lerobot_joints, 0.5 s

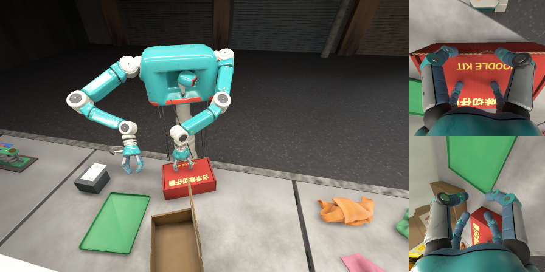R joints 38 63 -65 116 20 -60 -58, 483 -301 932, 65 0 -76, -54 70 -46, 44, tips 0 -29 123, 28 0 123, 0 28 123, -29 0 123. L joints 65 -4 -68 50 62 -82 18, 434 -61 877, -5 0 -100, -71 71 4, 86, tips 0 49 123, 50 0 123, 0 -51 123, -51 0 123. Torso joints 570. Base. Camera 1136 -76 1619, -77 15 -62, 20 98 -1
{"right_j1.pos": 37.9, "right_j2.pos": 62.8, "right_j3.pos": -65.2, "right_j4.pos": 115.7, "right_j5.pos": 19.6, "right_j6.pos": -60.2, "right_j7.pos": -58.1, "right_grip.pos": 35, "right_thumb_x.pos": 0.0, "right_thumb_y.pos": -28.9, "right_thumb_z.pos": 123.3, "right_index_x.pos": 28.4, "right_index_y.pos": 0.0, "right_index_z.pos": 123.2, "right_middle_x.pos": 0.0, "right_middle_y.pos": 28.4, "right_middle_z.pos": 123.3, "right_ring_x.pos": -28.6, "right_ring_y.pos": 0.0, "right_ring_z.pos": 123.0, "left_j1.pos": 64.6, "left_j2.pos": -3.9, "left_j3.pos": -68.0, "left_j4.pos": 49.8, "left_j5.pos": 61.7, "left_j6.pos": -82.0, "left_j7.pos": 18.4, "left_grip.pos": 68, "left_thumb_x.pos": 0.0, "left_thumb_y.pos": 48.6, "left_thumb_z.pos": 122.9, "left_index_x.pos": 49.9, "left_index_y.pos": 0.0, "left_index_z.pos": 123.4, "left_middle_x.pos": 0.0, "left_middle_y.pos": -50.6, "left_middle_z.pos": 123.5, "left_ring_x.pos": -50.6, "left_ring_y.pos": 0.0, "left_ring_z.pos": 123.3, "t1.pos": 570.0, "forward.pos": 0.0, "left.pos": 0.0, "turn_left.pos": 0.0}

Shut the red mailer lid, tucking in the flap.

{"right_j1.pos": 27.8, "right_j2.pos": 69.1, "right_j3.pos": -69.3, "right_j4.pos": 114.4, "right_j5.pos": -25.1, "right_j6.pos": -40.7, "right_j7.pos": -66.4, "right_grip.pos": 35, "right_thumb_x.pos": 0.0, "right_thumb_y.pos": -28.8, "right_thumb_z.pos": 123.4, "right_index_x.pos": 28.6, "right_index_y.pos": 0.0, "right_index_z.pos": 123.2, "right_middle_x.pos": 0.0, "right_middle_y.pos": 28.1, "right_middle_z.pos": 123.3, "right_ring_x.pos": -29.0, "right_ring_y.pos": 0.0, "right_ring_z.pos": 123.0, "left_j1.pos": 64.6, "left_j2.pos": -4.4, "left_j3.pos": -68.0, "left_j4.pos": 48.5, "left_j5.pos": 62.1, "left_j6.pos": -82.0, "left_j7.pos": 17.5, "left_grip.pos": 67, "left_thumb_x.pos": 0.0, "left_thumb_y.pos": 47.9, "left_thumb_z.pos": 122.9, "left_index_x.pos": 49.6, "left_index_y.pos": 0.0, "left_index_z.pos": 123.4, "left_middle_x.pos": 0.0, "left_middle_y.pos": -49.5, "left_middle_z.pos": 124.2, "left_ring_x.pos": -46.5, "left_ring_y.pos": 0.0, "left_ring_z.pos": 123.3, "t1.pos": 569.8, "forward.pos": 0.1, "left.pos": 0.0, "turn_left.pos": 0.0}
